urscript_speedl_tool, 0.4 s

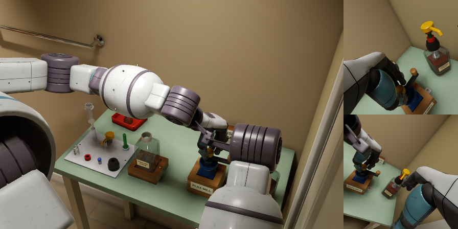R 203 664 570, 0 100 0, 57 0 82, 119, tips 21 -14 152, 30 130 154, 6 130 155. L 120 751 767, -1 100 0, -72 -1 -69, 23, tips 21 -37 153, 34 -78 154, 9 -81 155. Camera 918, 0 62 78, 100 0 0

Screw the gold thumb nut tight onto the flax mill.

speedl(in_tool([0.000, 0.000, 0.000, 0.00, 0.00, 0.00]), a=5) # right
rq_move(0) # right
set_thumb([0.000, 0.000, 0.000]) # right
set_index([0.000, 0.000, 0.000]) # right
set_middle([0.000, 0.000, 0.000]) # right
speedl(in_tool([-0.003, 0.000, 0.000, 0.01, -0.01, 1.76]), a=5) # left
rq_move(249) # left
set_thumb([0.004, -0.035, -0.010]) # left
set_index([-0.002, 0.018, -0.005]) # left
set_middle([-0.002, 0.017, -0.007]) # left
